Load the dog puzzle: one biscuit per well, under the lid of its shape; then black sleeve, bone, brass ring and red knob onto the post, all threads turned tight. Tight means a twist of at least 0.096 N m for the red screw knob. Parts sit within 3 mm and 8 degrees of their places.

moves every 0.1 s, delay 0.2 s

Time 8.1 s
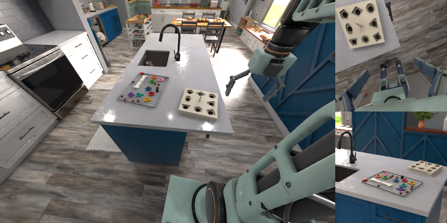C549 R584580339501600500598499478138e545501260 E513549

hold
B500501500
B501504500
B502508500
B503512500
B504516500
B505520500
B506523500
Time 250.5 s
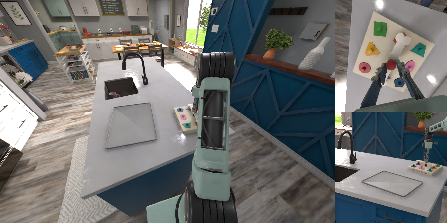C541 R552630408500600501432500427033e533530327 E484541

R500500500500518500500
R500500500500507500492
R500500500500501500504
R500500500500501500500
R500501500500507500500
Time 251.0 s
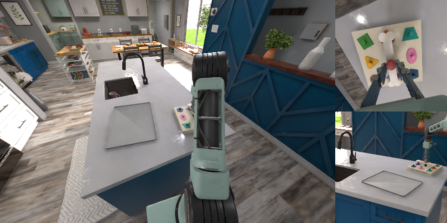C541 R552630408500600501405500469032e530531328 E484541

R500501500500512500500
R500501500500509500500
R500501500500504500500
hold
hold
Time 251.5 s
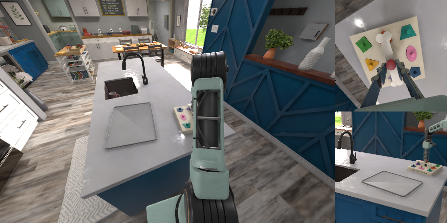C541 R552630408500600501402500480032e529531328 E484541

R500501500500508500500
R500501500500513500500
R500501500500510500500
hold
R500501500
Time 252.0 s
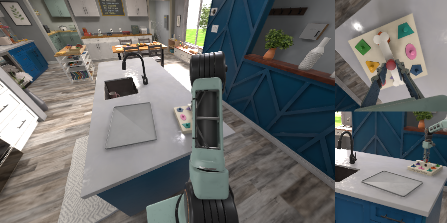C541 R552630409500600501400500490032e529531328 E484541

hold
R500501500500501500515
hold
hold
hold
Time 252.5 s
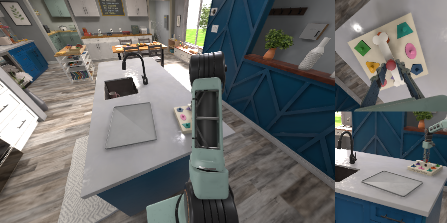C541 R552631408500600501400500492039e528531328 E484541

R500498500
R500493500
R500486500
R500479500
R500473499500500500524
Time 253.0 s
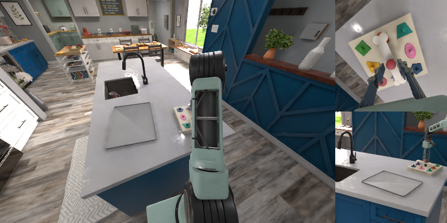C541 R552628408500600501400500493046e528530327 E484541

R499469497
R498467494
R498469489
R498473484
R496479479
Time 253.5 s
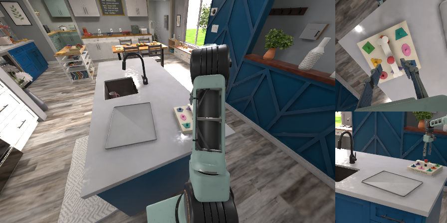C541 R552611406500600501400501493070e528525322 E484541

R495484476
R496489477
R497493480
R497497485
R498499490
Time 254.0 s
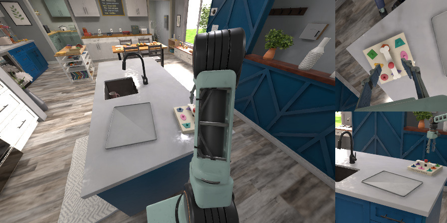C541 R550604395500600501400501493070e526517312 E484541

hold
R500500499
hold
hold
hold
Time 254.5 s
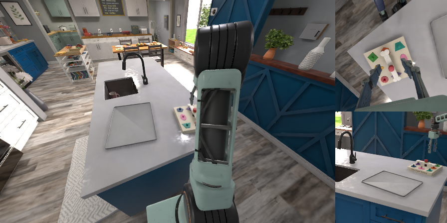C541 R549603391500600501400501493070e526515308 E484541

hold
hold
hold
hold
hold
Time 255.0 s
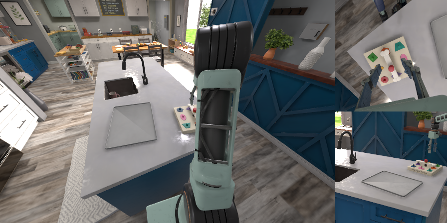C541 R549603391500600501400501493070e526515308 E484541

hold
hold
hold
hold
hold
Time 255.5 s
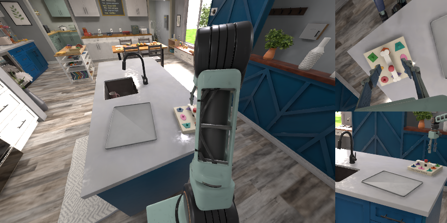C541 R549603391500600501400501493070e526515308 E484541

done
